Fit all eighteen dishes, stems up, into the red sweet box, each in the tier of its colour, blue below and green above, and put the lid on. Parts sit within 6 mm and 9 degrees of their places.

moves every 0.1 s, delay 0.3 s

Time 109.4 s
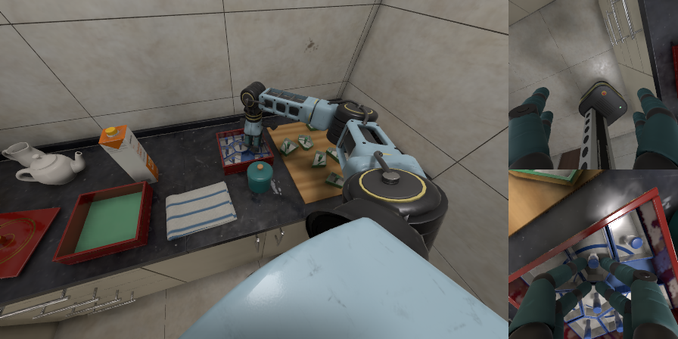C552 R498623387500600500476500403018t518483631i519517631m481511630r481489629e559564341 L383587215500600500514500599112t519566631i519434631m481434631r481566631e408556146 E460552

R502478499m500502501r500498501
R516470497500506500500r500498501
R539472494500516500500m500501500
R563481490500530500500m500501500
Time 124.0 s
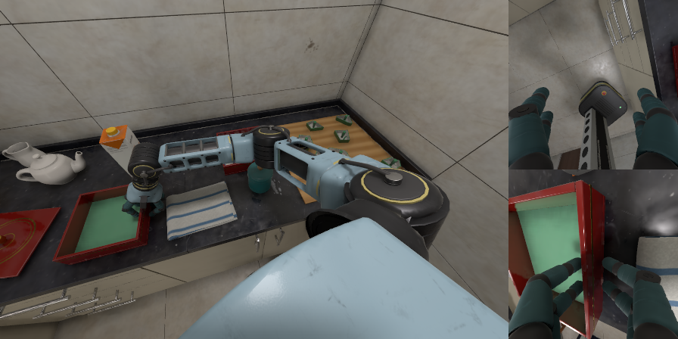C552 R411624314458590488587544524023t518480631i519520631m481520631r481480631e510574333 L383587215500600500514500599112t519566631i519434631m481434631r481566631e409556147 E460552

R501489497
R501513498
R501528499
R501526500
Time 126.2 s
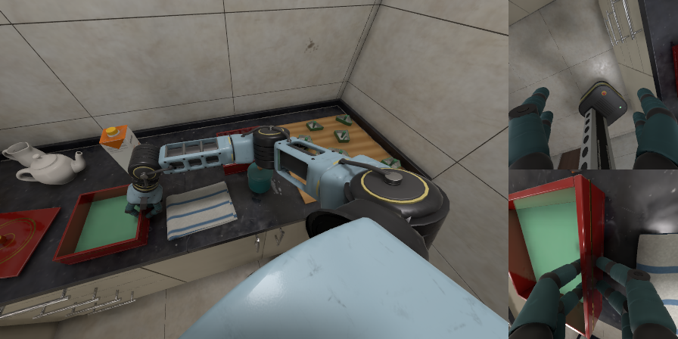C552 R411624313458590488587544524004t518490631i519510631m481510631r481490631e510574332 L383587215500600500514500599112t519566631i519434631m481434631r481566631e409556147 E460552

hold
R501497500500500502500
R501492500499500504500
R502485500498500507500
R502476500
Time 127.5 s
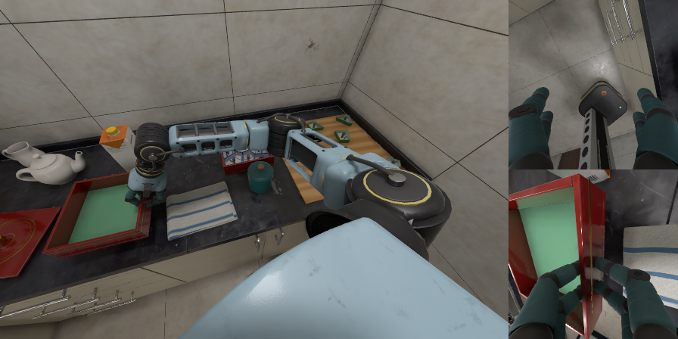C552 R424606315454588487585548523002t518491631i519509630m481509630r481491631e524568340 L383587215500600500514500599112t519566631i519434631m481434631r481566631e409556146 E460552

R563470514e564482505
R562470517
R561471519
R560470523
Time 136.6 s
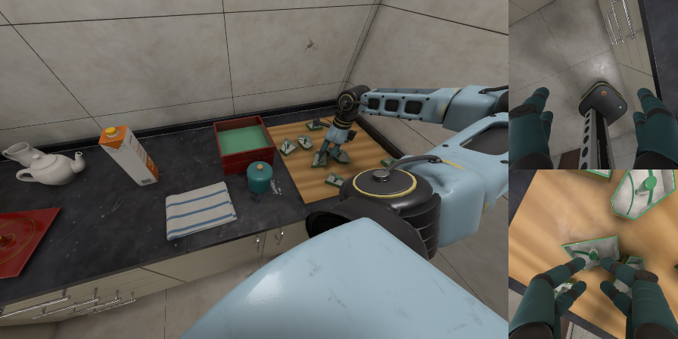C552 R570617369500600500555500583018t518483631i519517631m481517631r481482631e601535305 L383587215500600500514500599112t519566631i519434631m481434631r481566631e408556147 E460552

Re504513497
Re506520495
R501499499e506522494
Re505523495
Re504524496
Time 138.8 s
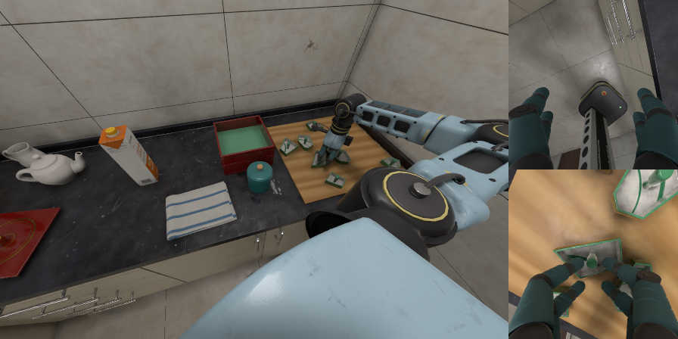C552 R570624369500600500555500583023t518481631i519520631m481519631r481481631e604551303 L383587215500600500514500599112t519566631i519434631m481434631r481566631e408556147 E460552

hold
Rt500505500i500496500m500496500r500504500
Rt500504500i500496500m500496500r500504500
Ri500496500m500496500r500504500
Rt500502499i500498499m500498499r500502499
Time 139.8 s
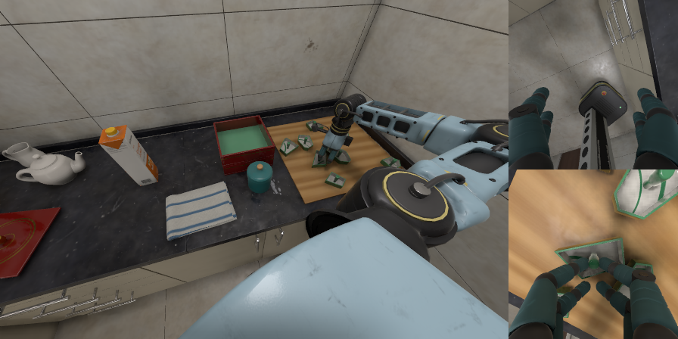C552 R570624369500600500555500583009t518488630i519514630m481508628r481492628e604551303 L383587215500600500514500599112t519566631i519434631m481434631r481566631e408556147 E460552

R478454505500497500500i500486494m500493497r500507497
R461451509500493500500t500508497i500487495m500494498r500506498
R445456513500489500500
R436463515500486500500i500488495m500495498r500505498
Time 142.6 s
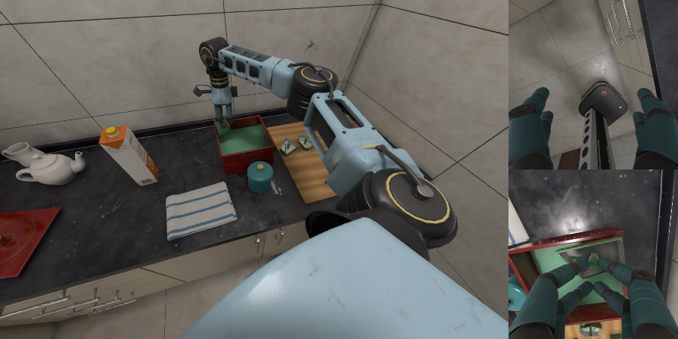C552 R471596393500600500489500599010t518488631i519514631m481508629r481492629e530545344 L383587214500600500514500599112t519566631i519434631m481434631r481566631e409556146 E460552

Ri500497499m500502500r500498500
Ri500496499m500501500r500499500
Rt500504499i500494498m500498499r500502499
Rt500505498i500492497m500495498r500505498
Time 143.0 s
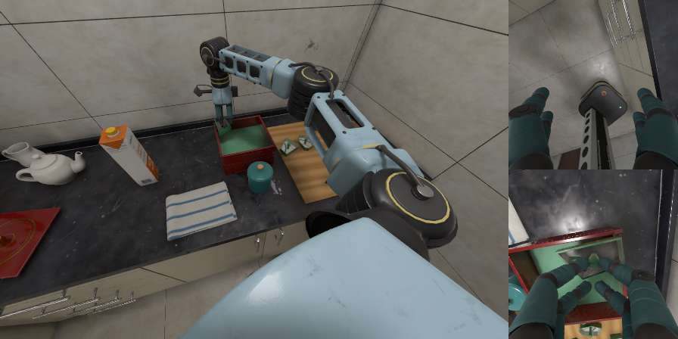C552 R472596394500600500490500599010t518488631i519514631m481510630r481489630e530545344 L383587214500600500514500599112t519566631i519434631m481434631r481566631e409556146 E460552

R501500499500501500500i500491497
R501504498500503501500
R501509497500505501500i500492497m500499500r500501500
R501517498500505501500t500504499i500493498
R501522499
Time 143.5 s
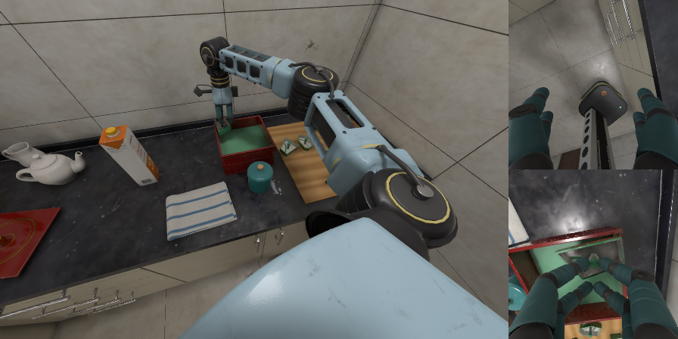C552 R472596394500600500490500599009t518488631i519514631m481507629r481493629e530545344 L383587214500600500514500599112t519566631i519434631m481434631r481566631e409556146 E460552

R501525499i500494498m500500501r500500501
R501524499t500503499m500501501r500499501
R500519499i500496498m500502500r500498500
R500515499t500502499m500502500r500498500
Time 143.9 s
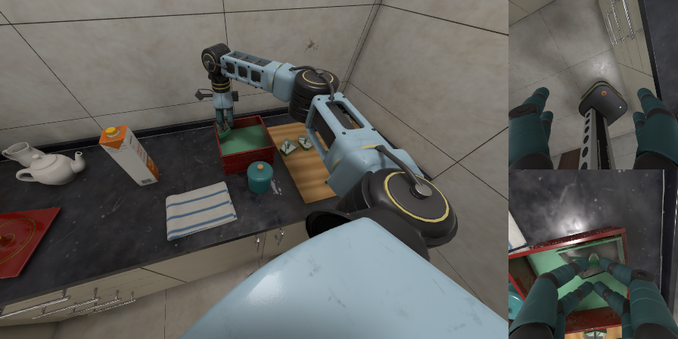C552 R472601393500600500495500600010t518488631i519514631m481507629r481492629e531548344 L383587215500600500514500599112t519566631i519434631m481434631r481566631e409556146 E460552

R499510500i500497499m500503501r500497501
R499507500
Rt500503499i500495498m500499500r500501500
Rt500504499i500494498m500498499r500502499
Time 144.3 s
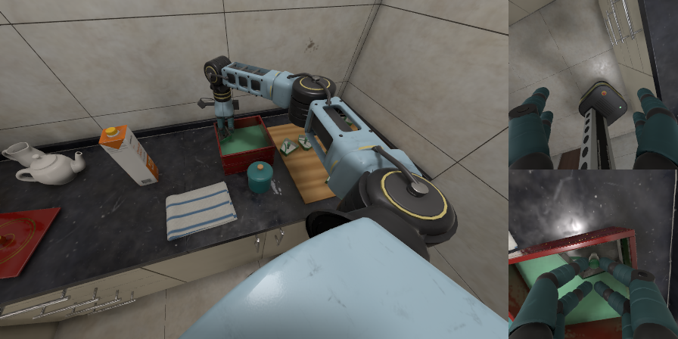C552 R472608393499600500495500600010t518488631i519514631m481509630r481491630e531550344 L383587214500600500514500599112t519566631i519434631m481434631r481566631e409556146 E460552

hold
Rt500503499
hold
Ri500495498m500501500r500499500
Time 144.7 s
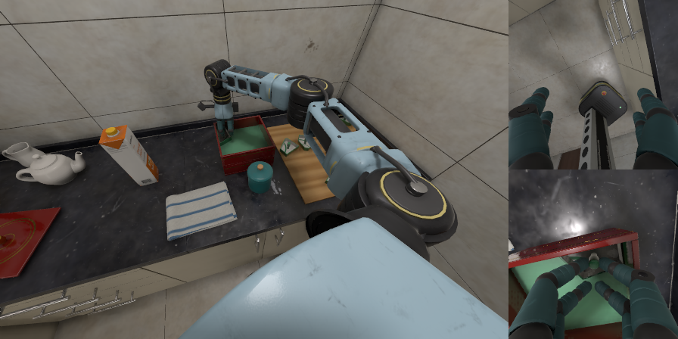C552 R471610393499600500495500600011t518488631i519515631m481509630r481490630e530551344 L383587215500600500514500599112t519566631i519434631m481434631r481566631e409556146 E460552

R501500499t500501499i500498499m500501500
Rt500501500i500500501m500500501r500500501
Rt500498500i500502500m500502500r500498500
Rt500496500i500504500m500504500r500496500
hold
Rt500497500i500501500m500503500
Ri500499500m500503501r500497501
Rm500503501r500497501
R501493500m500503501r500497501
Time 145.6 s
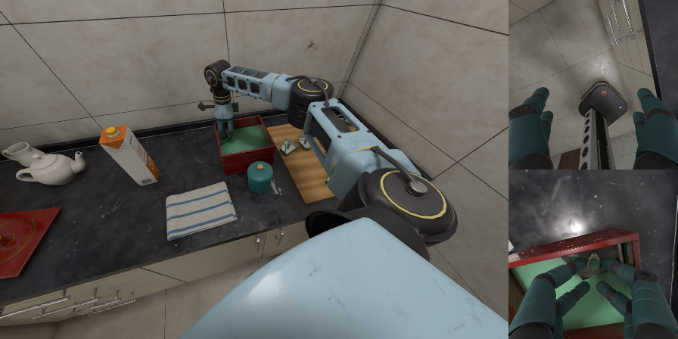C552 R471610393499600500495500600018t518483631i519518631m481513630r481486630e530551344 L383587215500600500514500599112t519566631i519434631m481434631r481566631e409556146 E460552

R502480500
R514471496500503500500
R536471491500508500500
R558479485500515500500m500501500
R573488481500523501500
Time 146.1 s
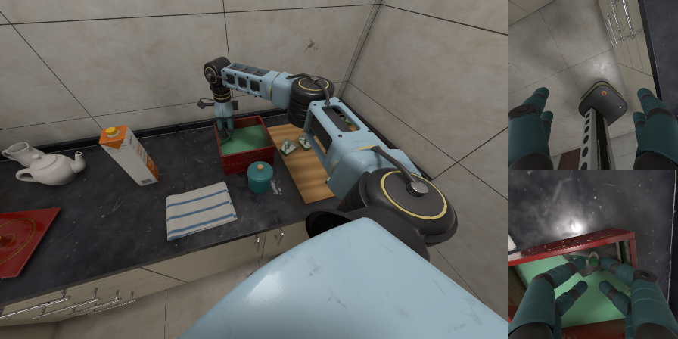C552 R472605393499600500495499600017t518483631i519517631m481516631r481484631e532549344 L383587214500600500514500599112t519566631i519434631m481434631r481566631e409556146 E460552

R578495478500529501500
R579499477499532501500
R578500476499533501500
R578500476499534501500
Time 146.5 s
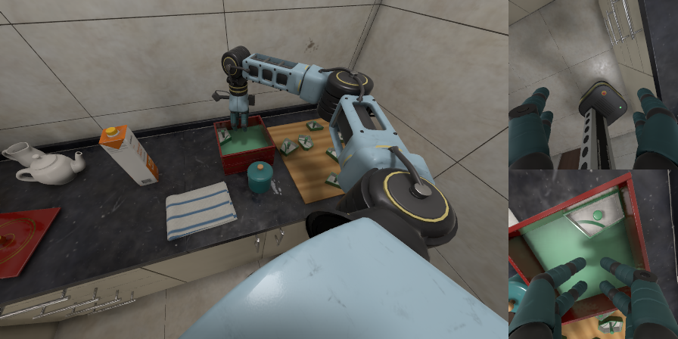C552 R492600388498600502517499598017t518483631i519517631m481517631r481484631e556547343 L383587214500600500514500599112t519566631i519434631m481434631r481566631e408556146 E460552

R577500474500534500500
R576501472500534500500
R572504467500533500500
R568510461500533500500e551505443 Le500501500
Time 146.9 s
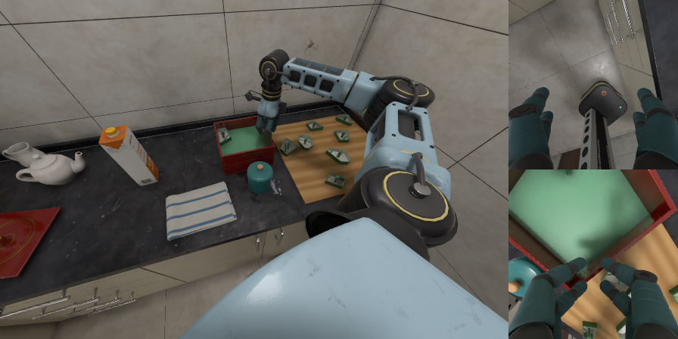C552 R517600380497600503553499585017t518483631i519517631m481517631r481484631e580548333 L383587215500600500514500599112t519566631i519434631m481434631r481566631e408556146 E460552

R564516455500533500500
R561520452500534500500
R559523452500534500500
R558524452500534500500e527501426
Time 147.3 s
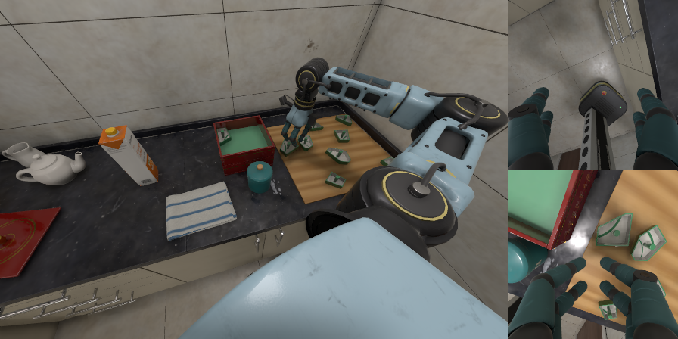C552 R540602369497600505580499560017t518483631i519517631m481517631r481484631e598549315 L383587215500600500514500599112t519566631i519434631m481434631r481566631e408556147 E460552

R558524453500532500500e520501425
R558524454500531500500e513502423
R552522459500525500500e506500432
R542519467500517500500
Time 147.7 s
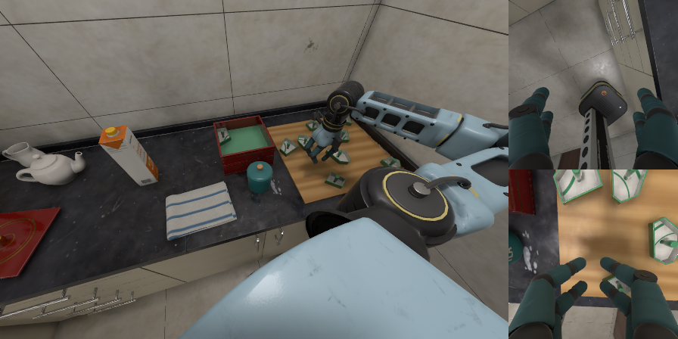C552 R559610353499600507597500525017t518483631i519517631m481517631r481484631e608550291 L383587215500600500514500599112t519566631i519434631m481434631r481566631e408556147 E460552

R528513478500509499500
R515507489
hold
hold
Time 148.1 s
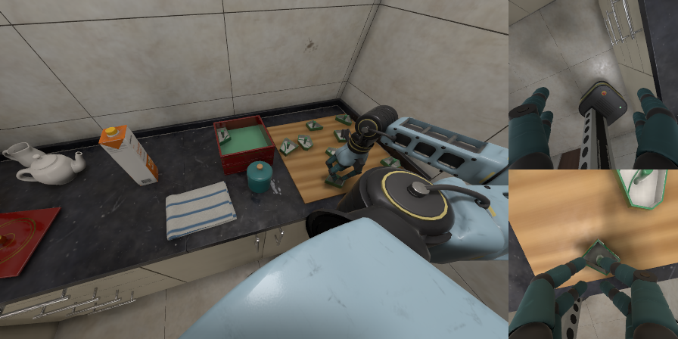C551 R574617342500600507600500502017t518483631i519517631m481517631r481484631e609550271 L383587215500600500514500599112t519566631i519434631m481434631r481566631e408556147 E460552

hold
R500500500
hold
hold
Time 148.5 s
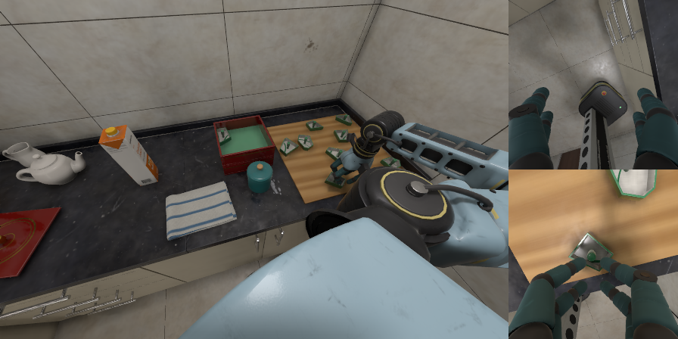C552 R576617341501600507600499501017t518483631i519517631m481517631r481484631e609549270 L383587215500600500514500599112t519566631i519434631m481434631r481566631e408556147 E460552

R499500500
R499501501
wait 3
R500506499t500497500i500503500m500503500r500497500
R499513499
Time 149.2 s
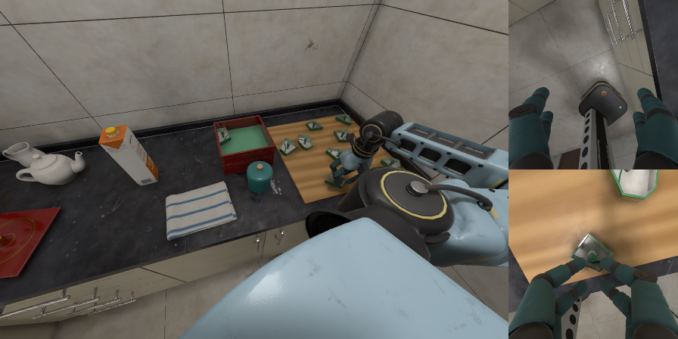C552 R575618341501600507600499501017t518483631i519517631m481517631r481484631e609549270 L383587215500600500514500599112t519566631i519434631m481434631r481566631e408556147 E460552

R499518500
R499517500i500501500e500503504
R500512500e500504502
hold
hold
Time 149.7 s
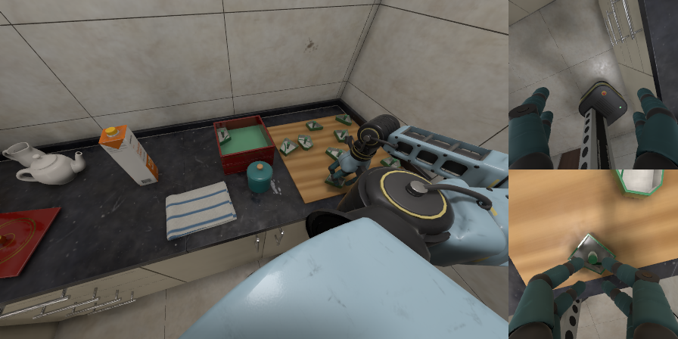C551 R575621341501600507600499501023t518480631i519519631m481519631r481481631e609549271 L383587215500600500514500599112t519566631i519434631m481434631r481566631e408556147 E460552

hold
hold
Rt500505500i500495500m500496500r500504500
hold
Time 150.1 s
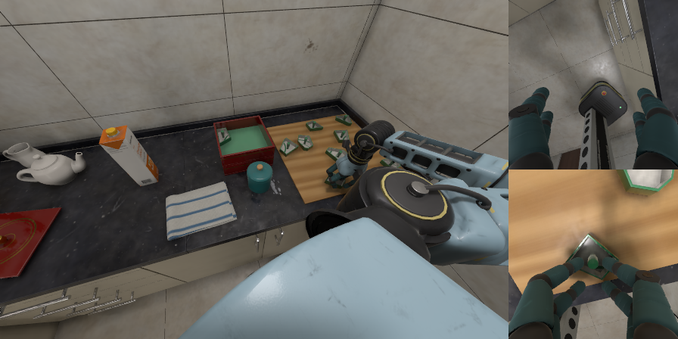C552 R575624341501600507600499501023t518480631i519520631m481520631r481481631e609551272 L383587215500600500514500599112t519566631i519434631m481434631r481566631e408556147 E460552

Rt500505500i500495500m500496500r500504500
Rt500504500i500496500m500496500r500504500
Rt500501500i500499500m500498500r500501500
Rt500504499i500494498m500495499r500505499
Rt500508497i500488495m500490496r500510496
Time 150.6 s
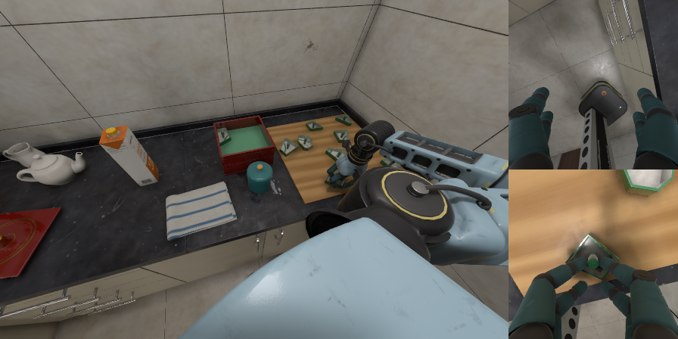C552 R575624341501600507600499501013t518486631i519515631m481516631r481485631e609551272 L383587215500600500514500599112t519566631i519434631m481434631r481566631e408556147 E460552

Rt500511496i500483493m500486494r500515494
R500492500t500509496i500485494r500511495
R500479500t500509496m500494497r500506497
R490465504500508500500t500508497i500487495m500496499r500504499
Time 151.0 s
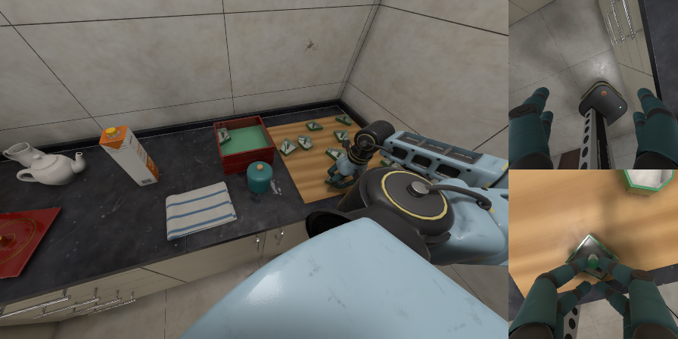C552 R575624341501600507600499501009t518488631i519513631m481507628r481494628e609551272 L383587215500600500514500599112t519566631i519434631m481434631r481566631e408556147 E460552

R472456511500521500500i500488495r500503499e502501521
R452457519500537500500t500507498i500488496m500497499e500506548
R437464526500550500500i500489496r500502499
R430472530500559500500t500506497i500490496m500498499r500501499
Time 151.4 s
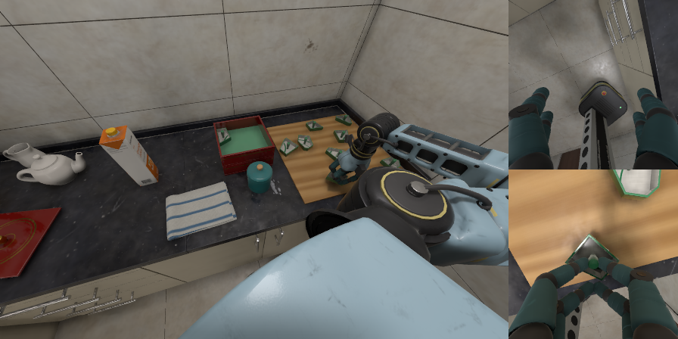C551 R572615342501600507600499493008t518488631i519513631m481507628r481494628e609549273 L383587215500600500514500599112t519566631i519434631m481434631r481566631e408556147 E460552

R427476533501563500500t500505498i500492497m500499500r500500501
R427477534501564500500t500504498i500493497m500501500r500499500
R428478535501565500500
R430480535501565501500
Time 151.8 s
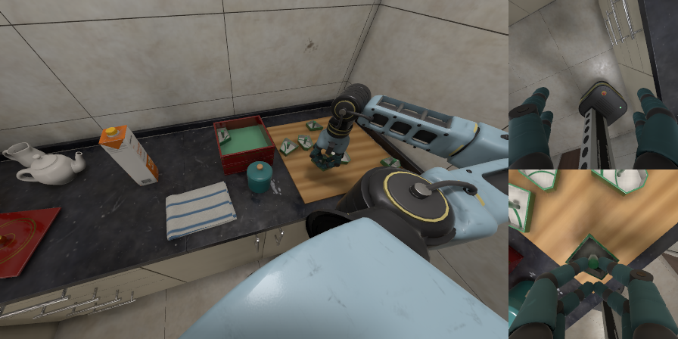C552 R551604351505600505578499437009t518488631i519513631m481507628r481493629e606550298 L383587215500600500514500599112t519566631i519434631m481434631r481566631e408556147 E460552

R431484536501565501500t500506498i500491496m500498499r500502499
R432488537501564500500t500508497i500488495m500496498r500505498
R434494537501564500500i500487495m500495498r500506498e437494548 Le500500499
R440497533501555500500
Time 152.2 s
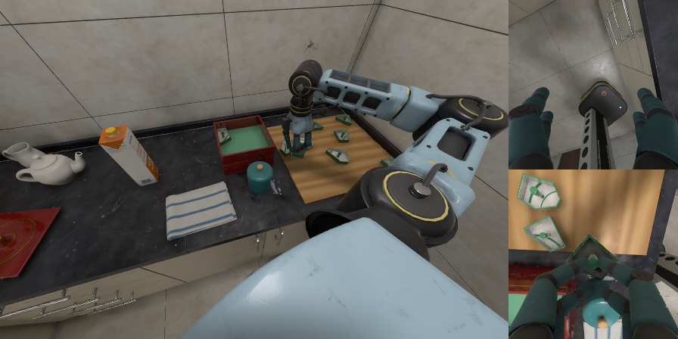C552 R528597363507600500515499401009t518487631i519513631m481508628r481492628e590548325 L383587215500600500514500599112t519566631i519434631m481434631r481566631e408556147 E460552

R451498527502540500500i500488495
R467499518502524500500r500503499
R483500509
R494500503t500507498i500489496m500497499
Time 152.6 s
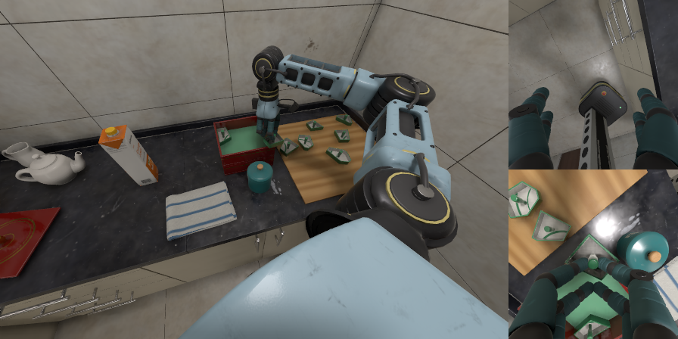C552 R507596374507600495452499412009t518488631i519512631m481507628r481494628e570546338 L383587215500600500514500599112t519566631i519434631m481434631r481566631e408556146 E460552

R500500500501501501500i500490496r500502499
R501499500m500498499
Rt500506498i500491497
Rt500505498i500492497m500499500r500501500
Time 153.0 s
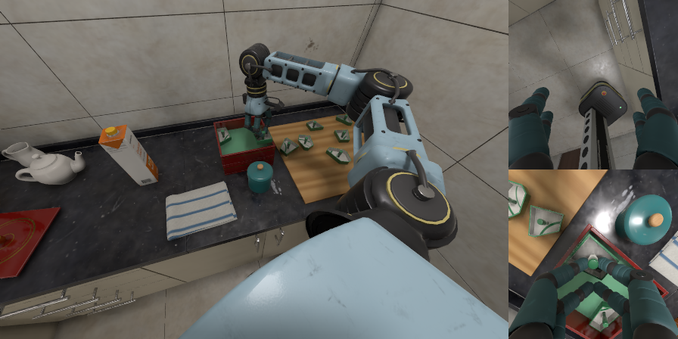C552 R503596377506600496444500417009t518488631i519513631m481507628r481494628e565546340 L383587215500600500514500599112t519566631i519434631m481434631r481566631e408556146 E460552

Ri500493497m500501500r500499500
Rt500504498
R502499499i500494498m500501501
Ri500493497
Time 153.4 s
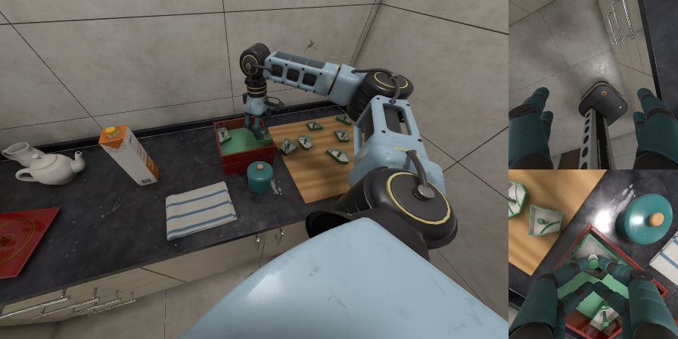C552 R503596377506600496444500417009t518488631i519513631m481508629r481493629e565546340 L383587215500600500514500599112t519566631i519434631m481434631r481566631e408556146 E460552

Rt500506498i500490496m500497499r500503499
Rt500507498i500488496m500495498r500504499
hold
Ri500489496
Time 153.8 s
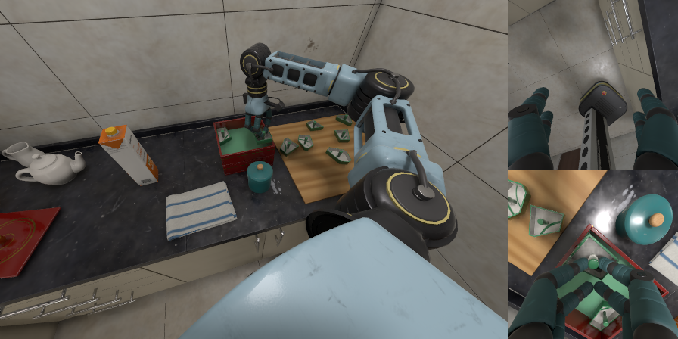C552 R503596377506600496444500417009t518487631i519513631m481508629r481493628e566546340 L383587215500600500514500599112t519566631i519434631m481434631r481566631e408556146 E460552

Rt500506498i500492497m500499500r500500499
R500501498500498500500t500505498i500493497m500501500r500499500
R499504497500497500500t500504499i500494498m500502501r500498501
R499514497t500503499i500495498r500498501
R500523498
R501528499m500501500
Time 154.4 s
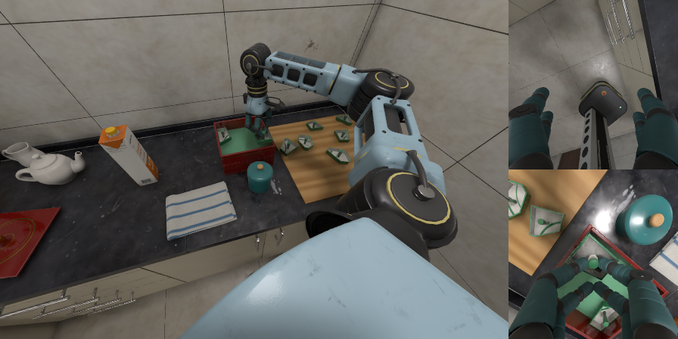C552 R503596377506600496445500417009t518487631i519513631m481508629r481493629e566546340 L383587215500600500514500599112t519566631i519434631m481434631r481566631e408556146 E460552

R501527499m500502500r500498500
R502522499i500495498
R502517499m500501500r500499500
R503512499t500505498i500493497m500498499r500502499
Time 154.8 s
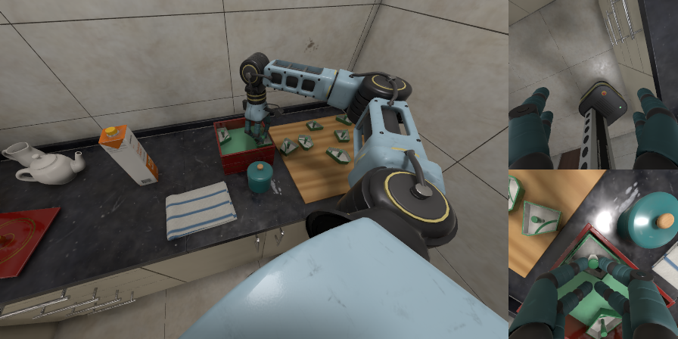C552 R503603376506600496446500416010t518487631i519513631m481509630r481491629e566548340 L383587215500600500514500599112t519566631i519434631m481434631r481566631e408556146 E460552

R502508499t500506498i500491497m500496499r500504499
Ri500490497r500504499
R501501499i500490496m500496499r500503499
Ri500491497m500498500
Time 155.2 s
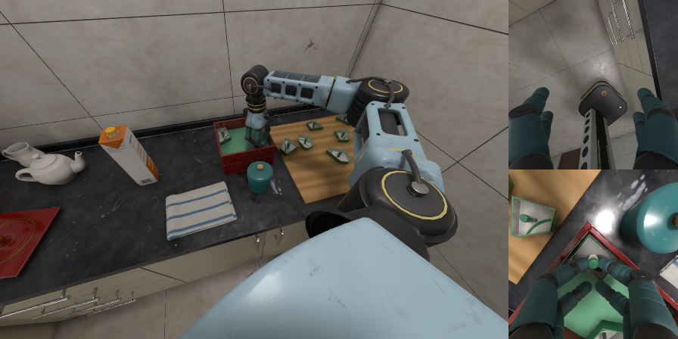C552 R503609376506600496446500416009t518487631i519513631m481510629r481491629e566550340 L383587215500600500514500599112t519566631i519434631m481434631r481566631e408556146 E460552

Rt500505498i500493497m500501500r500499500
Rt500504499i500494498r500499501
Rt500503499i500495498m500502500r500498501
Rt500502499i500497499m500501500r500499500
Rt500501500i500499500m500499500r500501499
Rt500498500i500502500m500501500r500499499
